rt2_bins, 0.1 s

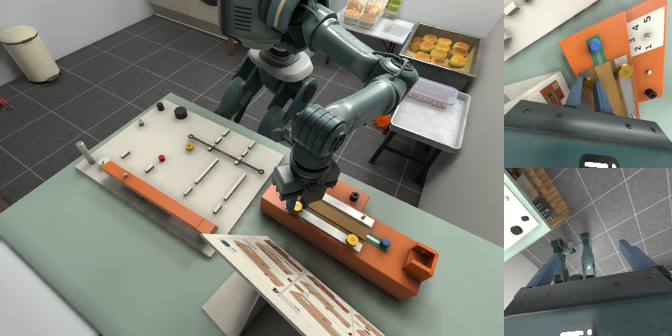R 357 -214 268, 0 0 -100, 0 -100 0, 110. L 389 577 83, 1 1 -100, -94 35 0, 21. Base. Camera 649 726 561, -41 -46 -79, -77 64 2

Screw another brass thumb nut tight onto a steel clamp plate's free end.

0 128 128 128 128 128 128 0 129 128 128 127 128 90 255 128 128 128
